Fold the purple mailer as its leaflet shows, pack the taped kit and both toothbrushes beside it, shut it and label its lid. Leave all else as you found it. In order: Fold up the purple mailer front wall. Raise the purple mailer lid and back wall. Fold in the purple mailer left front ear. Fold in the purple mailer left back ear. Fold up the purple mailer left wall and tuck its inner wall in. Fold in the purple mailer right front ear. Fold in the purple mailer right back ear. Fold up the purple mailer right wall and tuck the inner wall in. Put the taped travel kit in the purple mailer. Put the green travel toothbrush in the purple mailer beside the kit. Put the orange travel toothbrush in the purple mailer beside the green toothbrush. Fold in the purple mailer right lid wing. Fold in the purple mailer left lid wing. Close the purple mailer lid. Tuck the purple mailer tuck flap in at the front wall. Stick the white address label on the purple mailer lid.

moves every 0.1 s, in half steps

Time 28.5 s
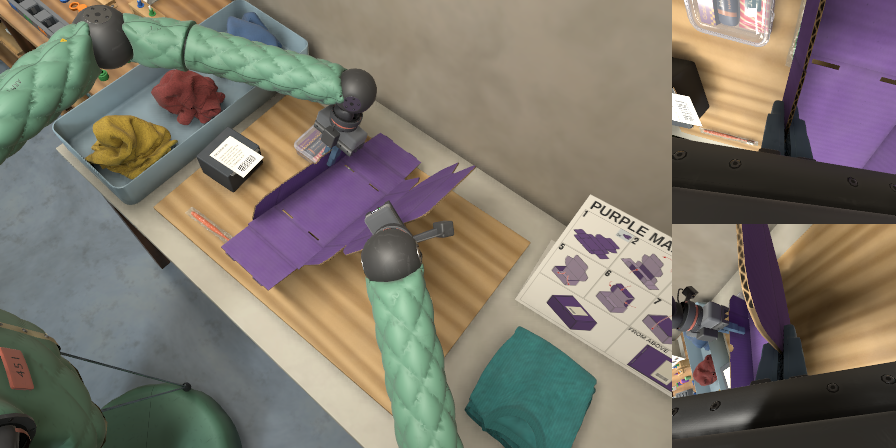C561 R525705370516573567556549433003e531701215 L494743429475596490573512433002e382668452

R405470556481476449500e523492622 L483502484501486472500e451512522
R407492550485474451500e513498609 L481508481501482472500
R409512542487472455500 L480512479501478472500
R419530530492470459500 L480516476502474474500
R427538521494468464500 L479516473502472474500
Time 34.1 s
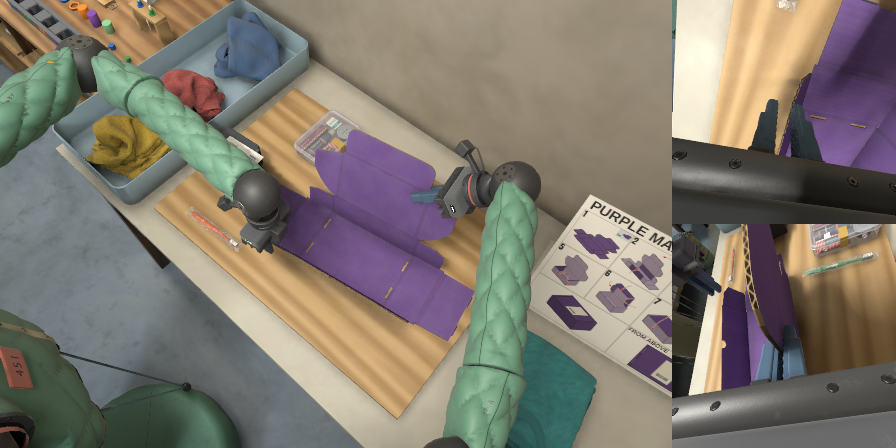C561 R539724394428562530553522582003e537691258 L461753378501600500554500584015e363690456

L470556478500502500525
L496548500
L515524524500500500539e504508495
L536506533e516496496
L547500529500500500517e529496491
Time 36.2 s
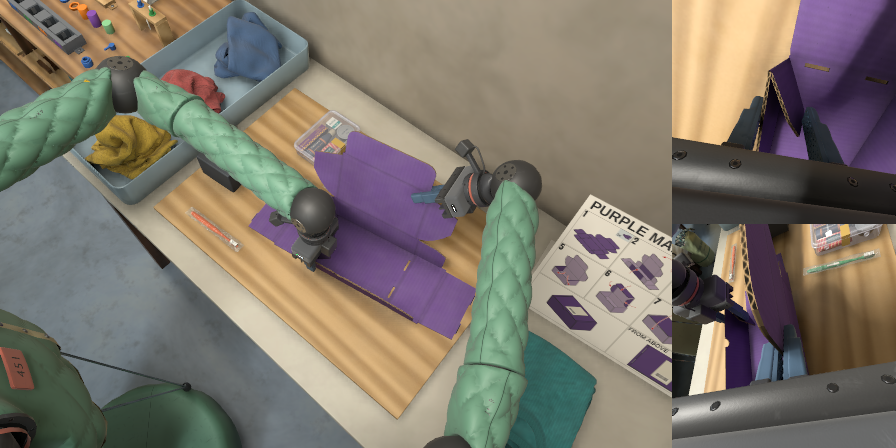C561 R540724394428563528552522583003e537691258 L488761375500600500554500584043e384695446

L498498501500500500496
hold
L496496502500500500503
L496496502500500500534
L500490509
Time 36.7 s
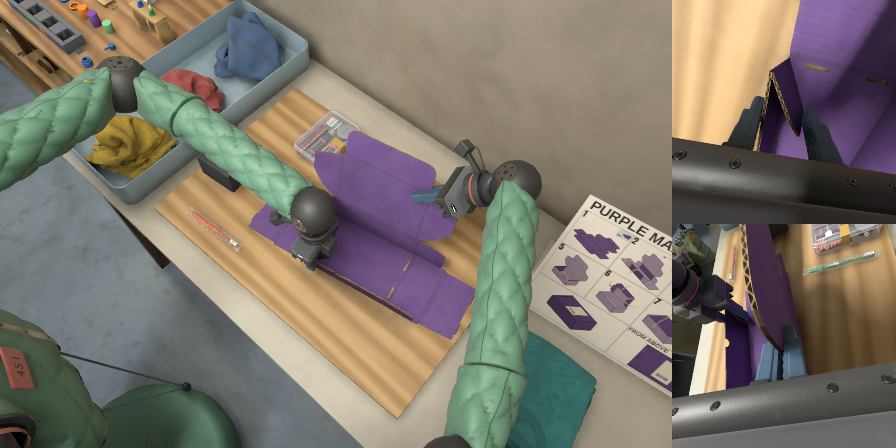C561 R540724394428563528552522583003e537691258 L488761375500600500554500584054e384695446

L504480516500500500525
L501466515
L495454507
L489448501e501476506
L488450499e501474506
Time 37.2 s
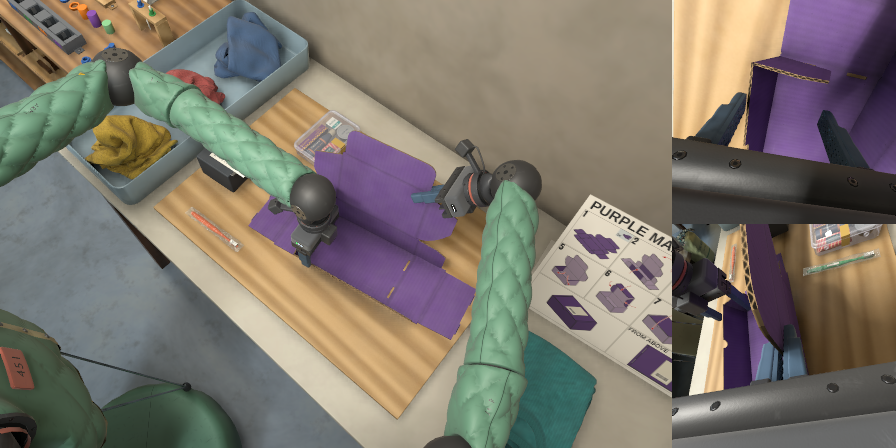C561 R540724394428563528552522583003e537691258 L488754378500600500554500584079e383690448

L492468498
L495488498
hold
hold
hold
L481496519505514493484
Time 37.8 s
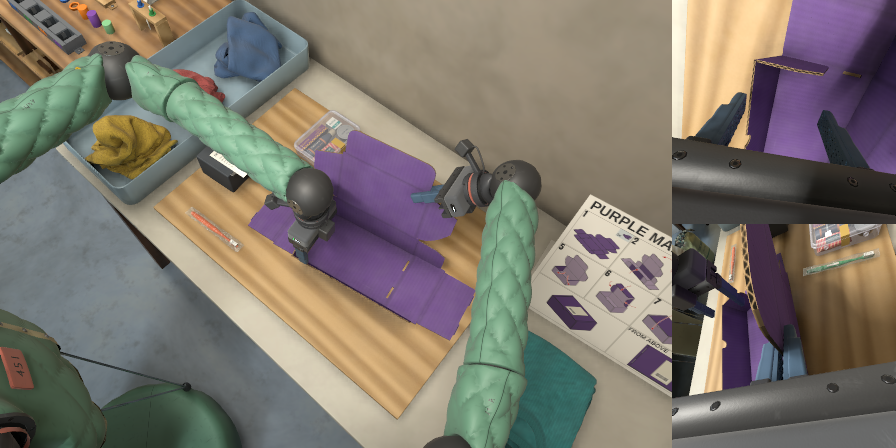C561 R540724394428563528552523582003e537691258 L487749378500600500554500584079e382688449

L466496541510530485460
L451498561514542479500
L444500569517550477461
L447498574521556475500
L456496569521558475490e400478534
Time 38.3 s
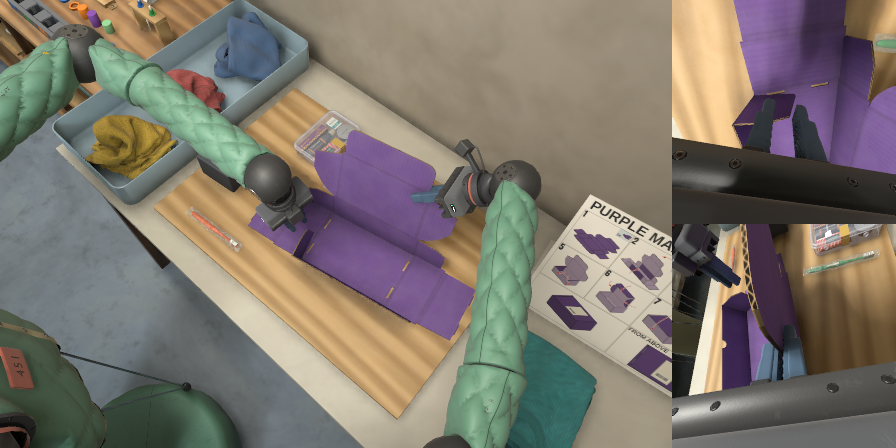C561 R540724394428563529552522582003e537691258 L476749393520597509580478556021e360684458

L470498562520556473500
L479498559520558473497
L487502552522560474500
L494506549524562473494
L499514544526566472500e433494507
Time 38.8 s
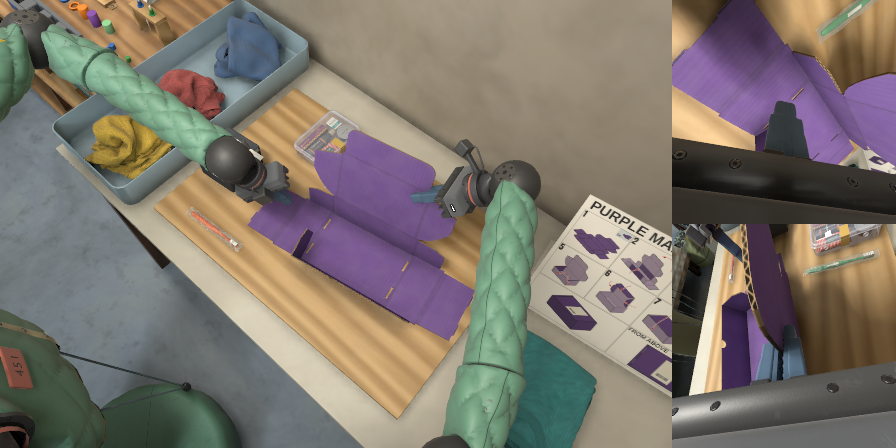C561 R539724394428563529552522582003e537691258 L471750408548587509587451501000e336680464

L502516542524564473500
L509520545518554474500
L516526551510542476500
L534532563496528480500
L550536568484516483500
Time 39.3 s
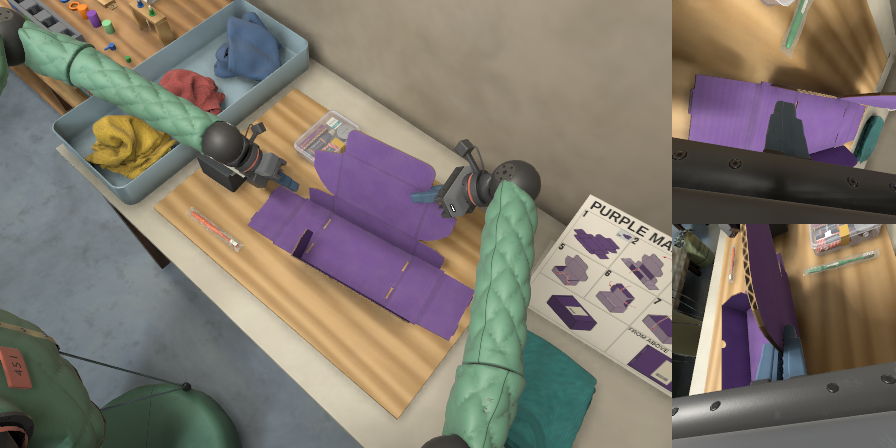C561 R539724394428563529552522582003e537691258 L475757422567574493566436460000e324679465

L561530537486506487500
L555522493
R492510498500500500500 L526512452
L496504434503498501500
L484502429508496502500
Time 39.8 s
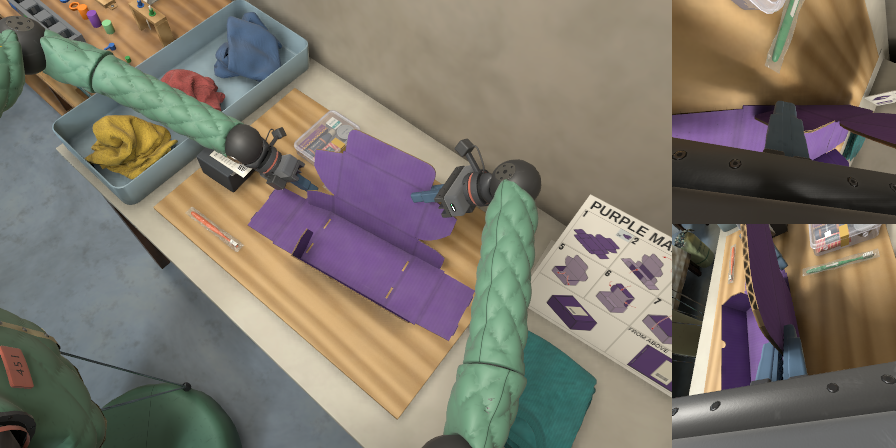C561 R540724394428563529552522582003e537691258 L485762421571569486561430462000e331685463

L492500430515492506500
L506498431523488513500
L520494437529486516500
L538486448532488517500
L548484458531490520500e627482479
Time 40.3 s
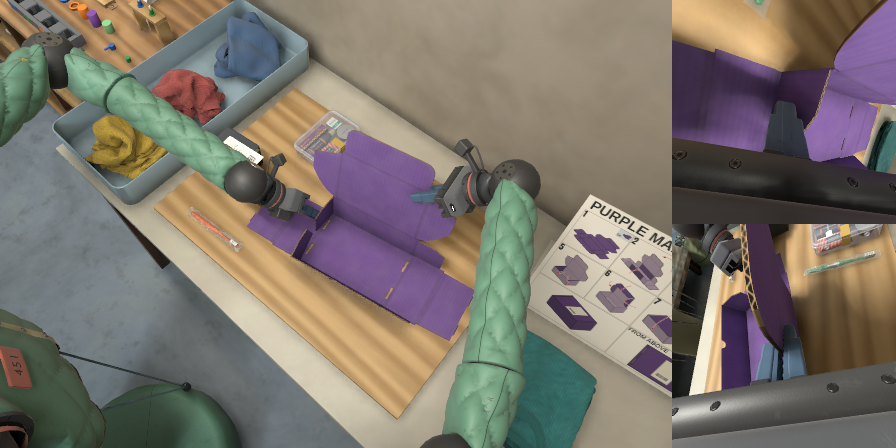C561 R539724394428563528552523583003e537691258 L487762405565576506570444456000e347692460

L557486471527494520500e627476475
L561490483518498517500e613474473
L558494503512498514500
L551494515506498511500
L528496514503500505500
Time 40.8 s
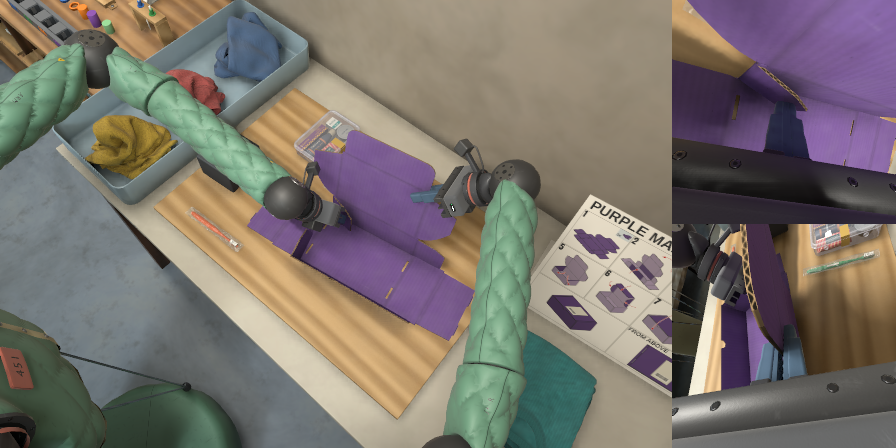C561 R539724394428563528552522583003e537691258 L503760401551583523580465451000e372685454

L505496504
L475490484498502501500
L452478469496502502500
L433458473493504504500
L422444485489504506500
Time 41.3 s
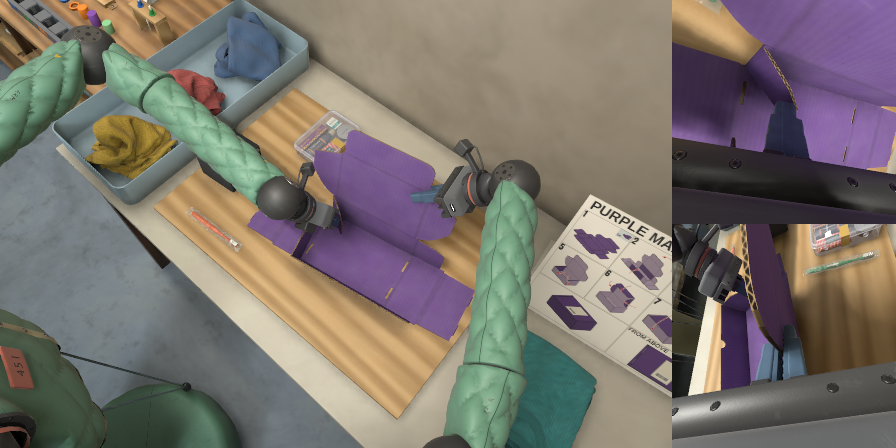C561 R539724394428563529552522583003e537691258 L498757397550584521579465450000e368683456

L423450501488504502500
L436470512488504499500
L461486512493502499500
hold
hold
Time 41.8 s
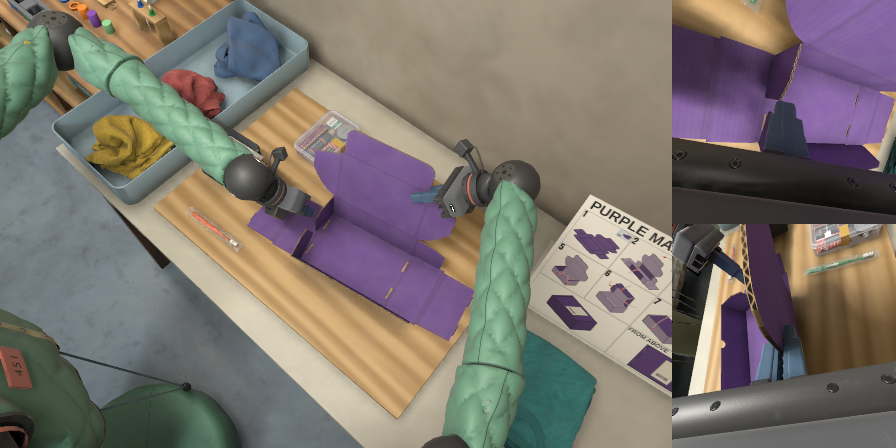C561 R539724394428563529552522583003e537691258 L483749398550586513578462451000e354679461

L499498498
hold
L492496502
R495508498 L470490512496496500500
R496504497499500503500 L442484522491492500500
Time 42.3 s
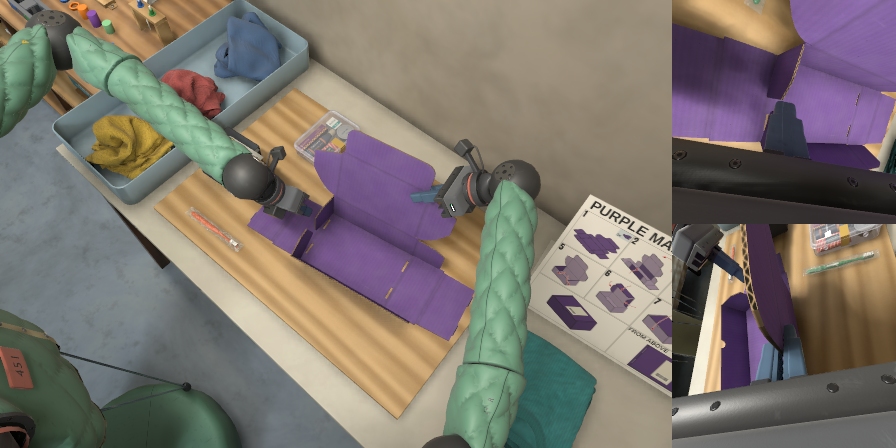C561 R539724394428563529552522582003e537691258 L481748399549586513579462452000e351679462

R499498494503500505500 L417482536486488499500e407492516
R504488491505500509500 L404484541482484496500e383494515
R509484488506500511500 L400488543478482494500e373498509
R512482489506500511500 L405496542475480491500e367510502
R519484485509500513500 L413510545471480484500e359520492
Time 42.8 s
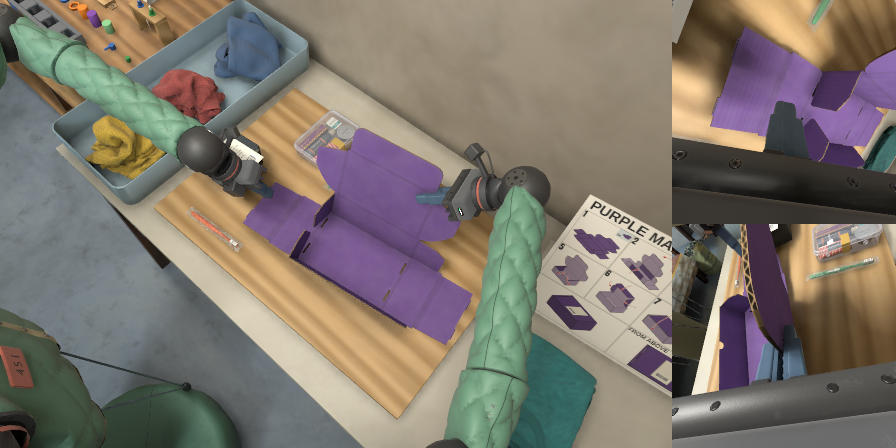C561 R542722392424557531551523583003e537692256 L458745410552585505583452471000e319678465

R523482483511500517500 L421528543468478479500
R516488487 L447554529468478474500
L481568510467480472500
R500498500501500502500 L517552489471484475500
R498500501 L539524472474486482514
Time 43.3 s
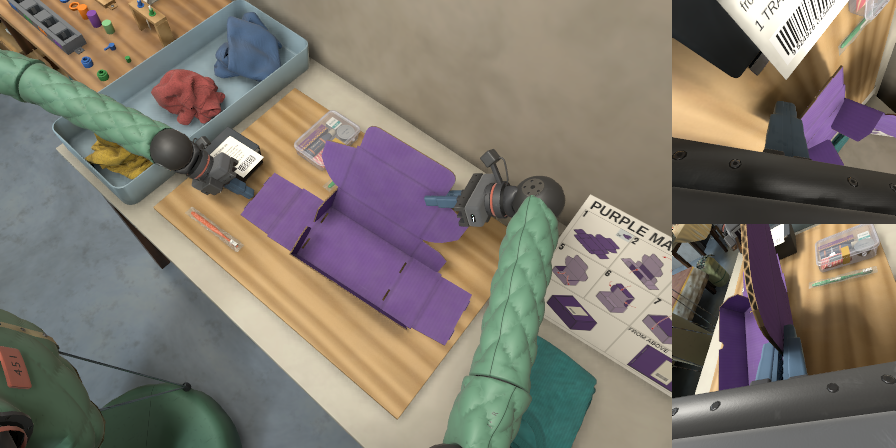C561 R545720390420550533549523584003e536694256 L448758416569572492572431504000e294689460

R488504504497500495500e500494521 L553488460475484488500
R478510510493500488500e501488522 L554462453473478496540
R469514514492500486500 L555454445475474504500
R465520515492500489500 L557458437479474511540
R474518512493500492500 L556474436486478517500
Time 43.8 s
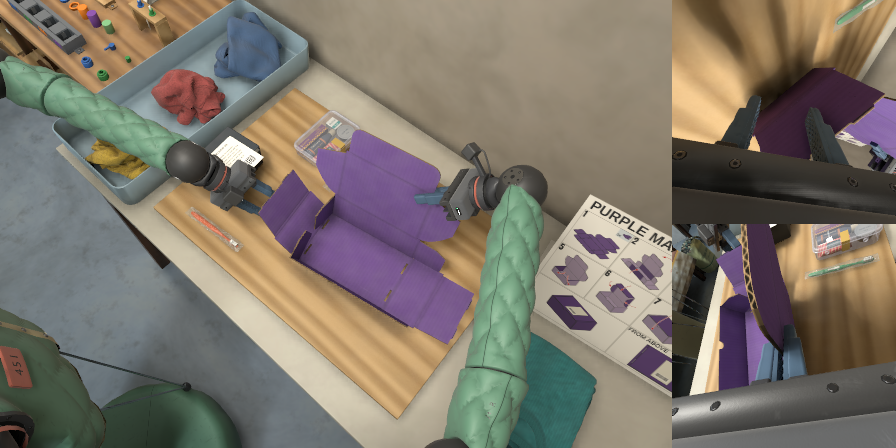C561 R540724393426560530552522583003e537691257 L462751403572569491568434533061e308699459

R487510505 L552486440494480522519e621518501
R496508500499500498500 L540494451501484522500e611506499
L528496460504488520500
L513498477505494513500
hold
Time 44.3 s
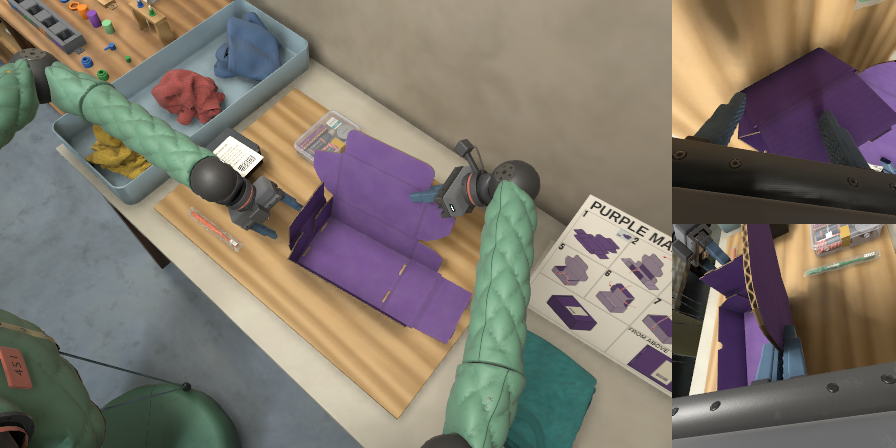C561 R539725394427562528552523583003e537691259 L472749392560580499573446543080e332701459

hold
hold
R492506493 L490498482483488498514
R491506487 L485500465468472495530
R490506485 L486502457463456490500
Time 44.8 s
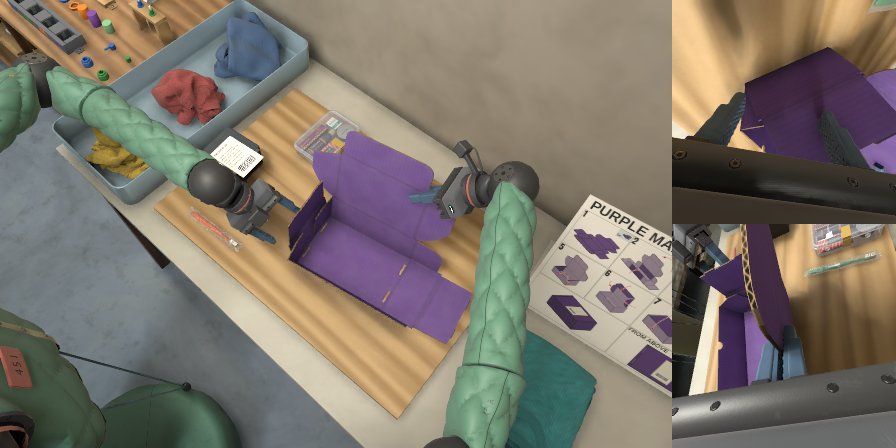C561 R538725393427562529552522583003e537691257 L470750389561579496567451556083e330706458

R490506485 L497502461468446483500
L516504466477436474500
L532504476489432467489
L539504497507454471500
L539502518523482479483e531534477
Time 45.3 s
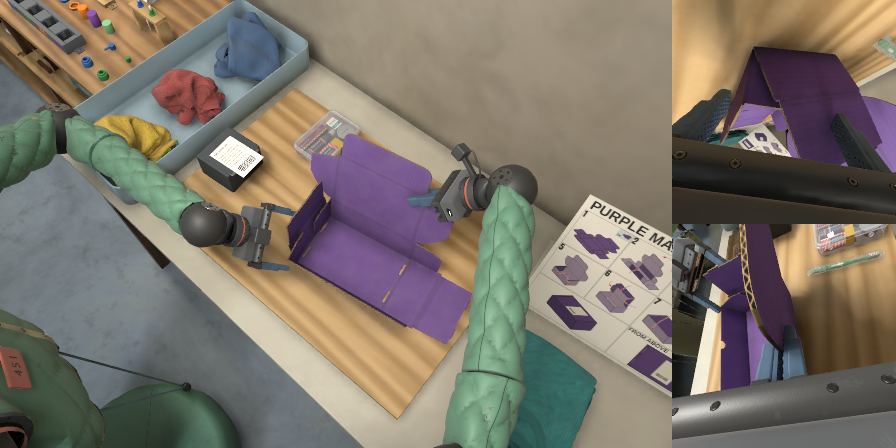C561 R538724392427562529552522583003e537691255 L475751382574565519519453586102e334731445

L535500522528504489500
L532500512523520501500
L531504499519538522500
L528508489517548543493
L526514488513540559500
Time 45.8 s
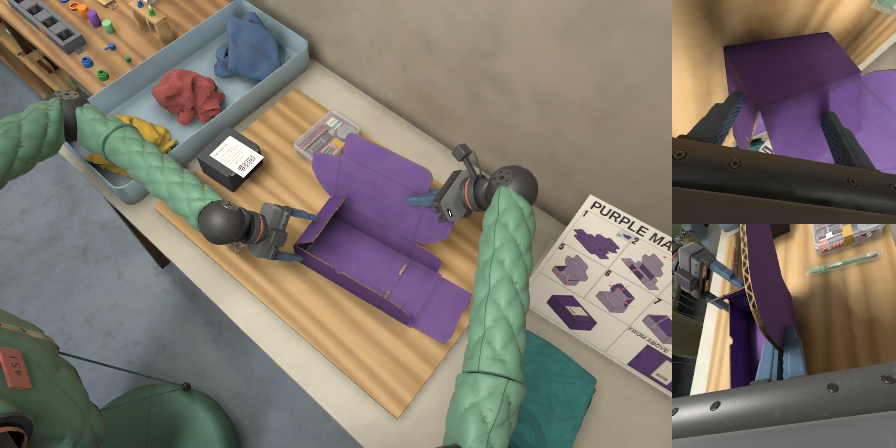C561 R538724392428563530553521582003e537691255 L483753384571569515543441569087e344720450

R494508497 L519520490508524566500
L507526492500510568500e614438496
L491526496497506565518e596452489
L476518502499530553500
L470510512504558537492
